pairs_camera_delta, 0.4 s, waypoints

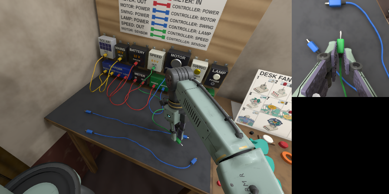R 121 154 525, 8 86 50, -81 35 -48, 12. Base. Camera 523, 8 -73 -68

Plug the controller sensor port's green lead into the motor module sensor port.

position x=-17 y=-74 z=-57 rotation rx=+2.2 ry=-21.4 rz=-20.0 grip=-12 | base forward=+0 left=+0 turn_left=+0.0
